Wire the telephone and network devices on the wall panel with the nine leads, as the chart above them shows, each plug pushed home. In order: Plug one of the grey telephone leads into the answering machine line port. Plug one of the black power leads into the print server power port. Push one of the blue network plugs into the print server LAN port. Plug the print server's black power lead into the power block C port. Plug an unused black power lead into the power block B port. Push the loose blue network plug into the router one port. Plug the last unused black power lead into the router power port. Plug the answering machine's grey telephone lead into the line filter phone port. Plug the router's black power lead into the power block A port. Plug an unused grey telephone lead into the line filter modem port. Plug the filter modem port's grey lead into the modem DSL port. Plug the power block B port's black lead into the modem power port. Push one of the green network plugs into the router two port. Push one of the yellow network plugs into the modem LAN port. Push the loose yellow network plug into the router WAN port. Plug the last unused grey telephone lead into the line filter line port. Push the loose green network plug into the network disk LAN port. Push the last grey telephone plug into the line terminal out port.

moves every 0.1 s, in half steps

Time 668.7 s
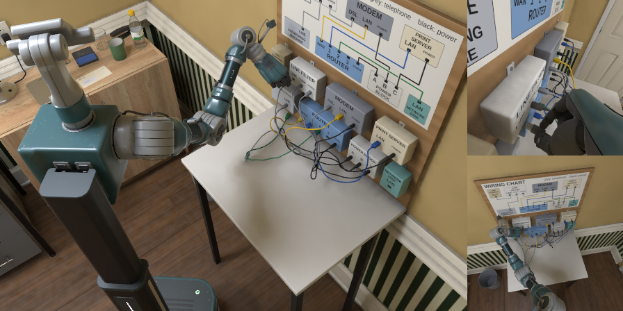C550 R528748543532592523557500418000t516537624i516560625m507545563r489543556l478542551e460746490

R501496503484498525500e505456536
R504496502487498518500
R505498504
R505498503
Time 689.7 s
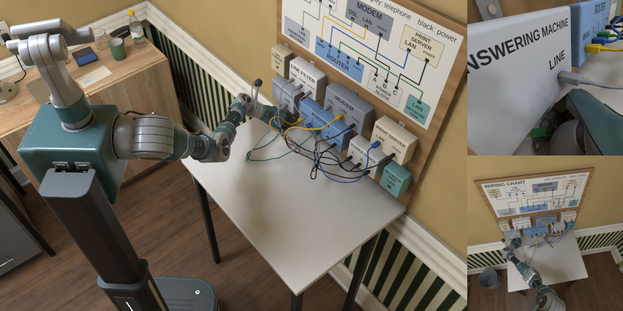C550 R532810564545571555579496439006t516531625i515560626m506543574r490540566l479539560e464756477

Rt498501500i500498500
Rt499510498i501490497m500500499r500500499l500501499
Rt500518494i503482493m500500497r500500497l500500497
Rt501524491i504477490
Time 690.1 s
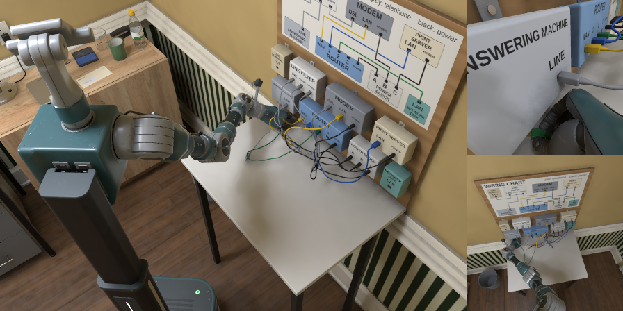C550 R532810563545571554579496439004t516532625i516558626m507544574r490540565l479539559e464756477

R498500499m500500497r500500497l501500497
R498502499t500519493i502481492m500500497r500500497l501501497
R495500496t500516494i500483493m500500497
R492496489t500518494i501480492m500500497r500500497l500500498
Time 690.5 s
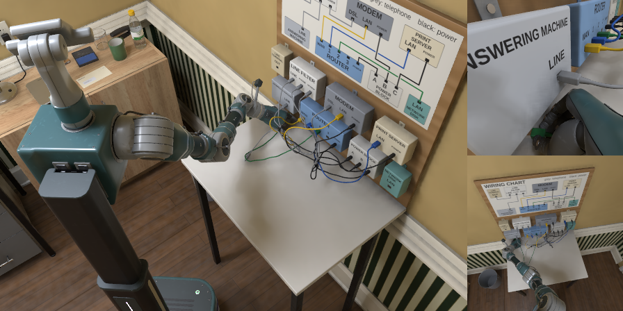C550 R532811563545571555579496439002t517533624i516558626m507544569r490540561l479540555e464756477

R484496482t500521492i504479491m500500497r500501497l500500498
R474492475t501522492i504478491m500500497l500500498
R460488468t500516495i503484494m500500497r500501498l500501498
R446480464t500510497i502490497m500500497r500501498l500501498
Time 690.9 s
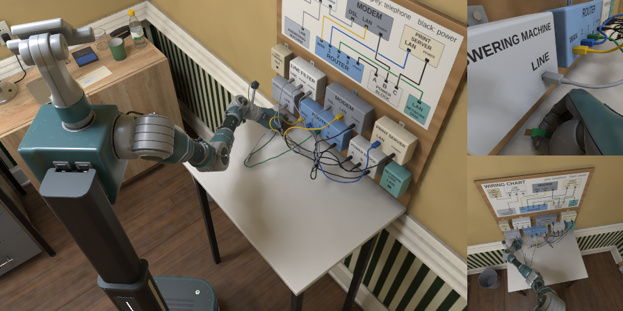C550 R527809559545571554579496439003t516533624i516557626m507544566r490541558l479540553e462761470

R433474460t500512497i502488496
R419468455t500514496i502486495m500501498r500501499l500501499
R410464451t500516495i502484494r499501499e470532442
R411460445501502498500t501519494i503482493e483524441
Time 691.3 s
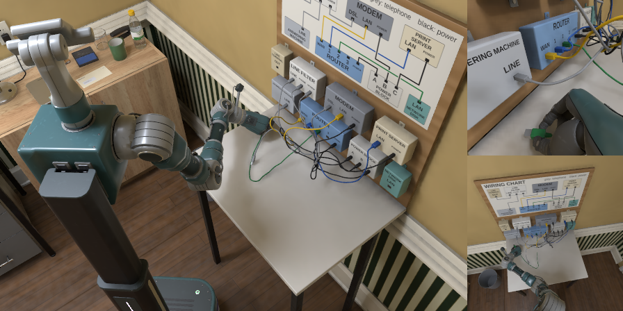C550 R511803550545571554579496439004t516533625i516557626m507545563r490542556l478541551e456769457

R419462437500504500500t501521493i503480492r500501499l500501500e495518440
R427462430500506500500t502523492i504478491e491518440
R444470440e486514454
R471484468
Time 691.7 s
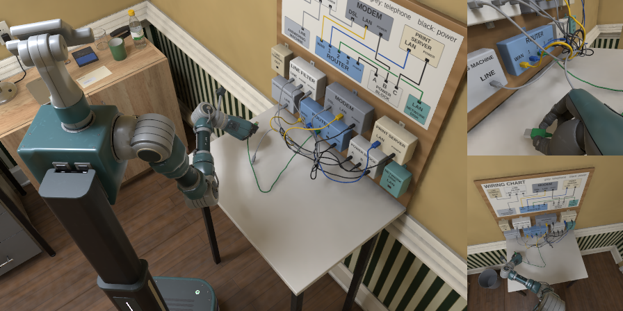C550 R498796538546571553578497437003t516533625i516557626m507545563r490543556l478542551e453773445

R492496494i504478490
Rt501519493i503481492
Rt501512496i502487495m500500499
Rt500510497i501490497
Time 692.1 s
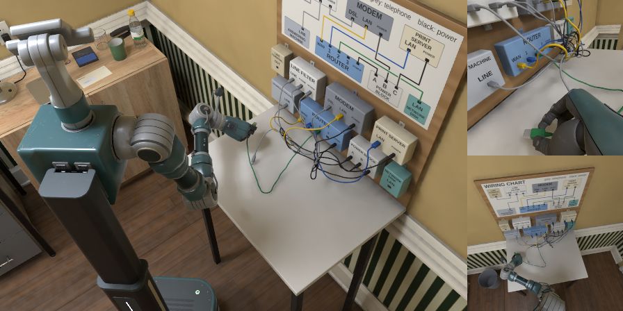C550 R496796536547571553577497437003t516533625i518557626m507545563r490543556l478542551e453773445

Rt501511497i500490496
hold
hold
R478484463500504500500
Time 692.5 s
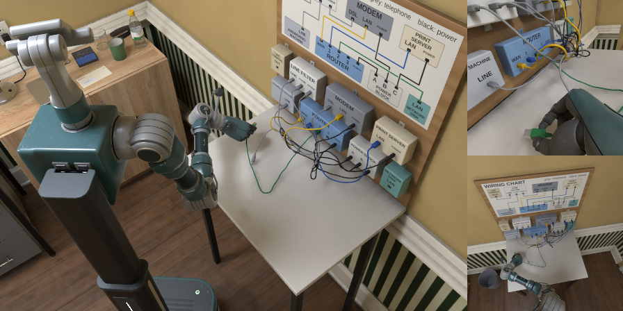C550 R496796536547571553577497437004t516532625i516558626m507545562r490543556l478542551e453773445

R457468427500508500500
R453462403500508500500t501513496i501489496e485510429
R468464399500508500500t502515495i502487495e494504424
R489468397500510500500t502517494i502484494e500500420
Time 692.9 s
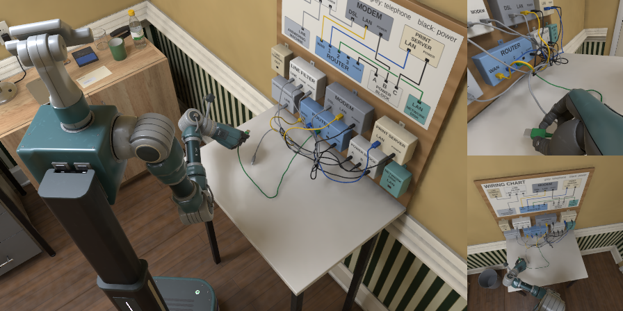C550 R488789518549571551574497433004t516533625i516558625m507545562r490543556l478542551e450774431

R502472397500510500500t502519493i503482493e503496419
R516476395500510500500t502520493i503480492e508490418
R527476396500512500500t502522492i504478491e511484417
R538478401500512500500e512478417
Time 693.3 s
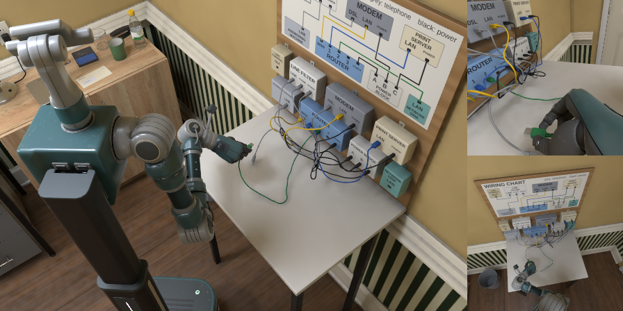C550 R492783497552571547569498428003t517533624i516558626m507545562r490543556l478542551e451773414

R547480405500512500500t501520493i504480492e508476422
R554484408500512500500t500513496i502486495e497478426
R559484413500512500500t500510497i500489496e493476430
R562486414500512500500t502511497i498488496e490476438
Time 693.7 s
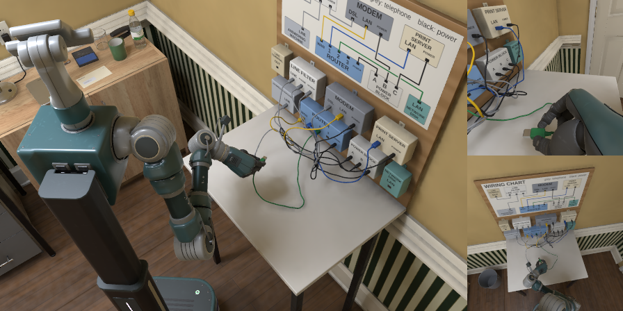C550 R503780478555572543563498422003t516533625i517558626m507545562r490543556l478542551e451768398

R567488419500512500500t502511497i500489496
R572490421498512499500
R575488425498510499500e513470453
R576490428500510500500t500514496i502488496e515470458
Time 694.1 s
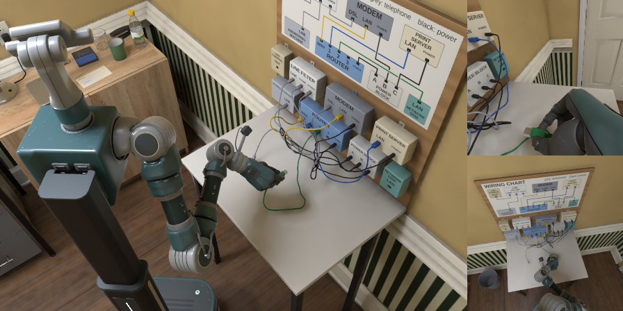C550 R517778463558572539558498418004t518532625i516557626m507545562r490543556l478542551e451762387

R579494431500512500500t500516495i502486495e518472466
R583498435500512500500t501518494i503484494e520478476
R585500441500510500500t501519493i504481492e524480482
R589504447500510500500t501521492i504479491e528484491
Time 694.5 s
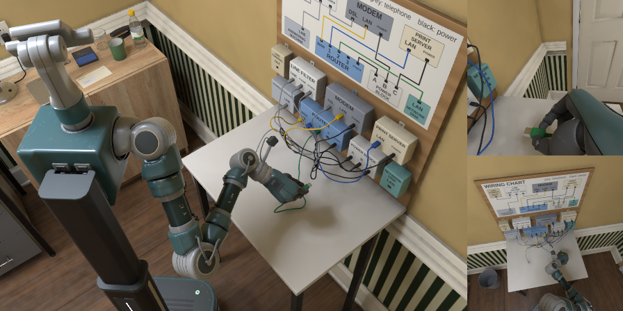C550 R537777447560572534551499414003t518533625i517558626m507545562r490543556l478542551e455757381

R592508450500510500500t501522492i503478491e535488501
R597514459500510500500i501478490e542492509
R598518466500508500500e550494517
R600520476500508500500e554494526
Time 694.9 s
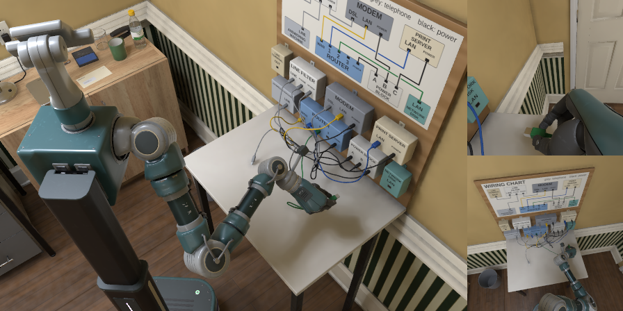C550 R554780438562572531545499411003t517533624i516557626m507545562r490543556l478542551e463755382

R601520483500508500500e559494534
R602518495500506500500e567492545
R600514509500506500500e571492551
R585504527
